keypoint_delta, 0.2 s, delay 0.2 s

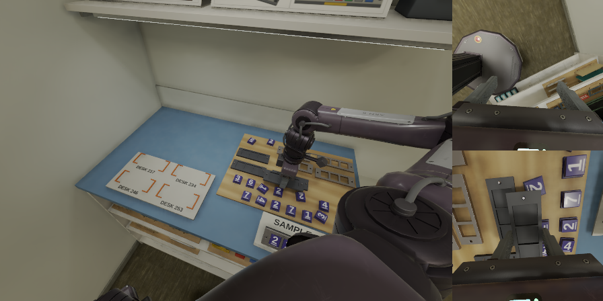R 222 576 401, 0 100 0, -36 0 -93, 51. L -208 610 5, -12 99 0, -62 -7 78, 110. Base. Head -34 46. Camera 640, 0 72 69, 100 0 0

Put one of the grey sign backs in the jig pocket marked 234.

R392499516496500493504501510 L500500500 B500500500
